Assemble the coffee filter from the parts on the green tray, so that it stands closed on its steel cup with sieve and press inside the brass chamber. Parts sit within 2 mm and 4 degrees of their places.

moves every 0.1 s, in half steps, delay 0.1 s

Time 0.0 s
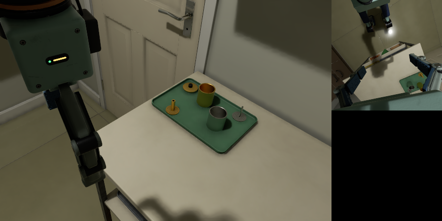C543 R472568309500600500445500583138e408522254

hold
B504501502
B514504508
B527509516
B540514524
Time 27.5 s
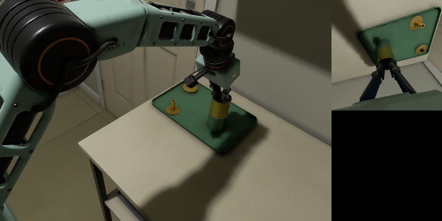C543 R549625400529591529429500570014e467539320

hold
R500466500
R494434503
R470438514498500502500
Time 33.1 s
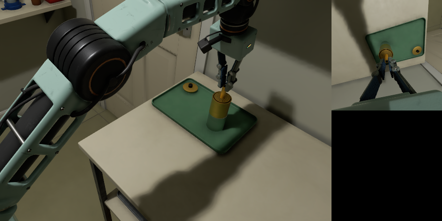C543 R549612400514598514429500571012e475550330

R500534500
R500544500
R500548500
R500538500
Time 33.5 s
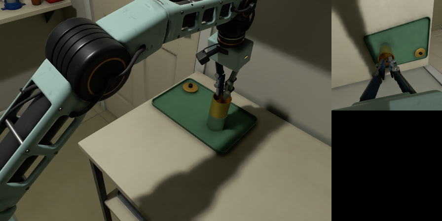C543 R549621400513598514429500570012e475550329

R500522500
hold
R500502500
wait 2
R500502500500498500510
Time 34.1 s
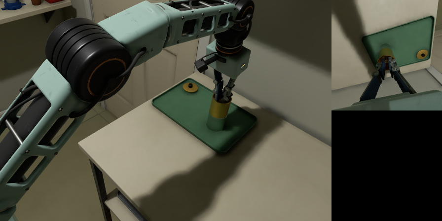C543 R549624400514598514429500570012e475550329

R500502500500498500505
hold
hold
hold
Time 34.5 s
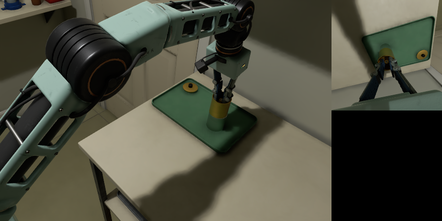C543 R549624400513598514428500570018e476550329

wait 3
R500470500
R497444506
R486448534
R474470564502500498519
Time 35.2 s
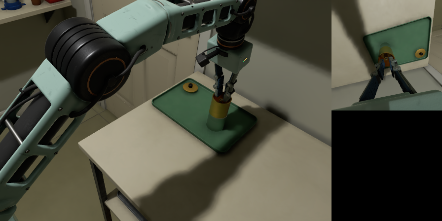C543 R548616401514598514429500570018e475551331

R465490587503500495500
R459498596505500493500
R459512600507500493500
R463522596509500493500
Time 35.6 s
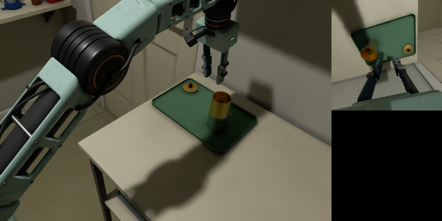C543 R541614420517597517429500570037e472557342

R464536592509500493500
R465550585507500493500
R473568570507500493500
R479582555507500495500
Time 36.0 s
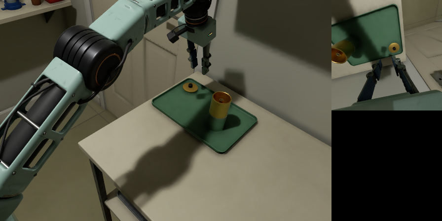C543 R533623439522595522429500570037e468564351

R486586534
R494580517502498498500
R499564506
R500546502502500500500
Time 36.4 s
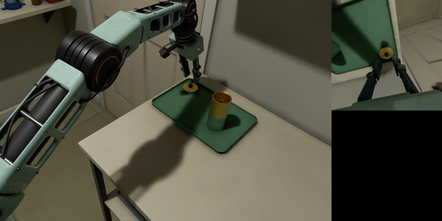C543 R530641446524594524428501570037e468567354

R500528500
R500512498
hold
R500500500
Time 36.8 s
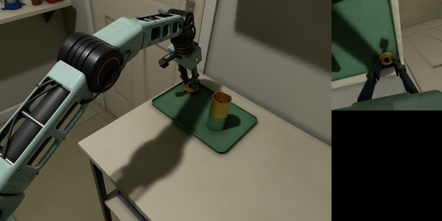C543 R530647446524594525428500570037e468568354

hold
hold
R498500500500500500486
R496500501500500500472
hold
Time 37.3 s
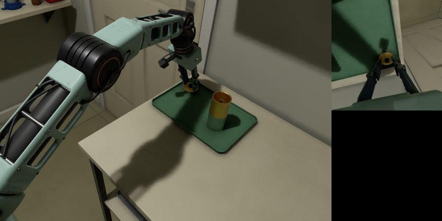C543 R530647446524594525428500570031e468567354

hold
hold
hold
hold
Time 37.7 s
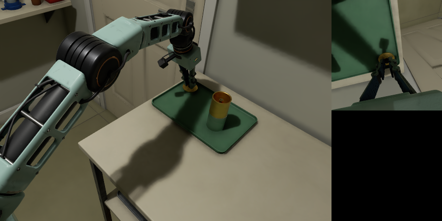C543 R530647446524594525428500570014e468567354

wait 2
R500480498
R502460498
R503434494
R504422487
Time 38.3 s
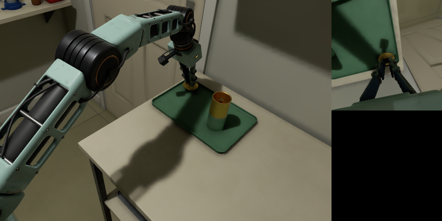C543 R530641446524594525428500570014e467565353

R509410475
R513410462
R521418447
R525428432
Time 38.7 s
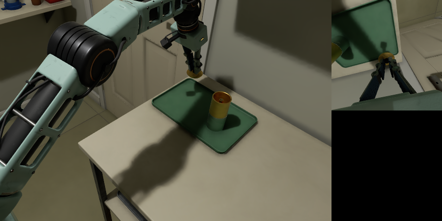C543 R532622439524594525428500570014e467557347

R530444421e508448438
R533460413
R536474406
R534486409
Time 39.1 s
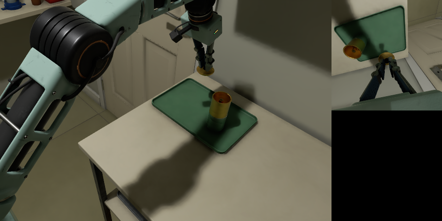C543 R539611421524594525428500570014e468546333

R534494411
R531500417
R524506436
R516510455
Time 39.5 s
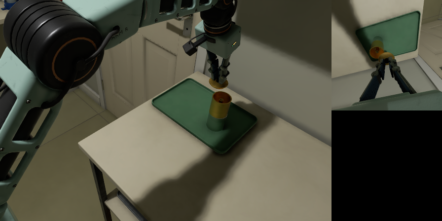C543 R546609403524594525428500570014e467540322

R509510481
R503508494
hold
hold
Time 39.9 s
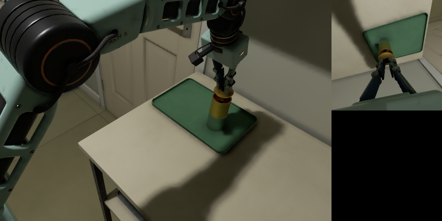C543 R548612399524594525428500570014e467539320

R500500500
hold
hold
R500514500
R500526502
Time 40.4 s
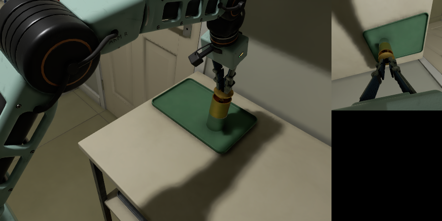C543 R548613399524594525428500570014e467539321

R502526502
R500516500
R500508498
hold
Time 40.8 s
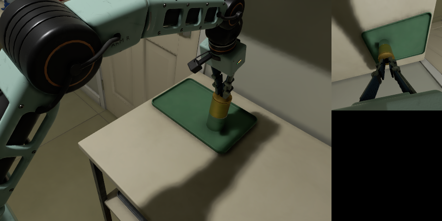C543 R548617399524594525428500570014e468540321

hold
hold
R500500500500500500514
hold
hold
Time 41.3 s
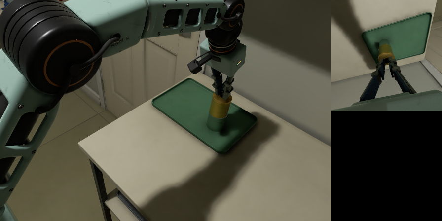C543 R548617399524594525428500570021e468540321

hold
hold
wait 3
R500486500
R498470500500500500540
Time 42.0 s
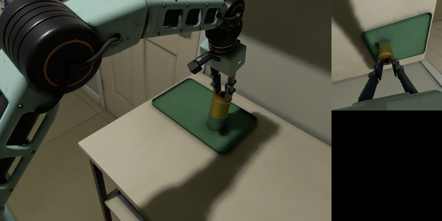C543 R548617399524594525428500570028e468539321

R493458493500500500540
R483456482500500500540
R467460464500500500539
R451470450
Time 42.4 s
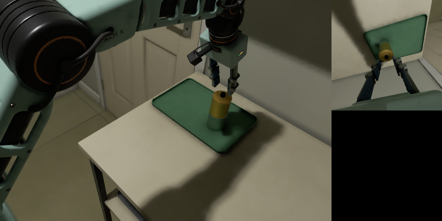C543 R545608396524594525428500570055e463535317

R446480447
R453488450
R463492463
R474494475
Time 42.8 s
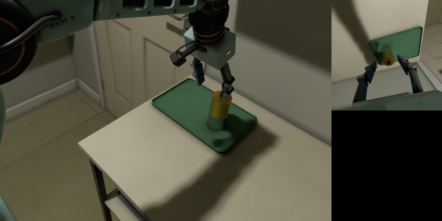C543 R534604385524594525428500570075e451528308

R488498487
hold
hold
R500502500
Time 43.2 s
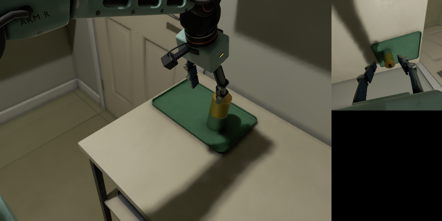C543 R532603383524594525428500570075e450527307

hold
hold
hold
hold
